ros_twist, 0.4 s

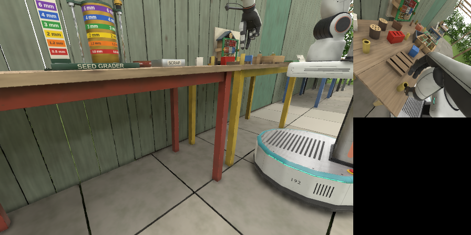R 444 206 918, 2 -2 -100, 18 -98 2, 41, tips 21 35 177, 34 98 178, 8 97 178, -14 57 94, -30 56 85. Base. Camera -35 1262 807, 69 -64 -33, -68 -73 -2

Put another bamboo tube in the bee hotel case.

twist: {linear: {x: -0.003, y: 0.008, z: -0.020}, angular: {x: 0.01, y: 0.01, z: -0.02}}
gripper: {position: 0.041}
thumb: {thumb_x: 0.000, thumb_y: 0.000, thumb_z: 0.000}
index: {index_x: 0.000, index_y: 0.000, index_z: 0.000}
middle: {middle_x: 0.000, middle_y: 0.000, middle_z: 0.000}
ring: {ring_x: 0.000, ring_y: 0.000, ring_z: 0.000}
little: {little_x: 0.000, little_y: 0.000, little_z: 0.000}
cmd_vel: {linear: {x: 0.000, y: 0.000}, angular: {z: 0.000}}
